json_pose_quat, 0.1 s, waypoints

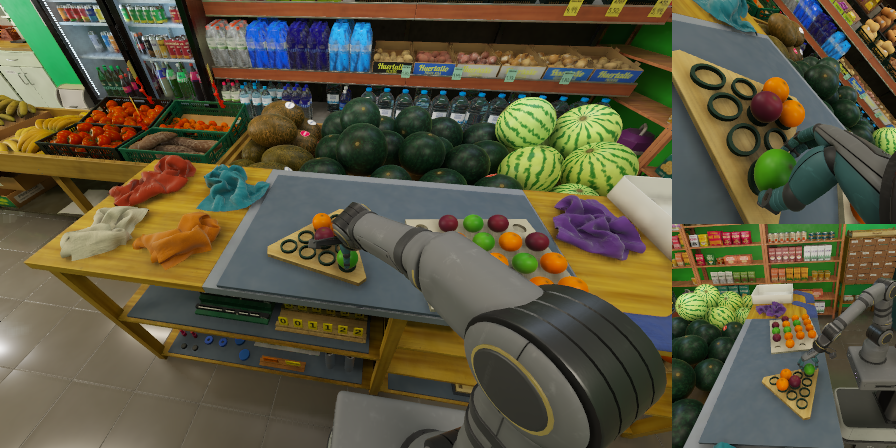R 443 201 63, -9 0 -100, 100 4 -9, 48, tips 12 8 105, 17 70 105, 3 69 105. Base. Camera 21 171 577, 72 10 -69, 14 -99 0
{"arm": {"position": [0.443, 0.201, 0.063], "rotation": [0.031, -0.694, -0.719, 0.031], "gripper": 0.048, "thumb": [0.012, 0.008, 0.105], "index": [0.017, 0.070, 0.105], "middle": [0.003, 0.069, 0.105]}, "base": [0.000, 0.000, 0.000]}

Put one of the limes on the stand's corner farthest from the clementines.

{"arm": {"position": [0.443, 0.201, 0.061], "rotation": [0.028, -0.693, -0.720, 0.032], "gripper": 0.051, "thumb": [0.013, 0.008, 0.104], "index": [0.017, 0.071, 0.105], "middle": [0.003, 0.070, 0.105]}, "base": [0.000, 0.001, 0.000]}
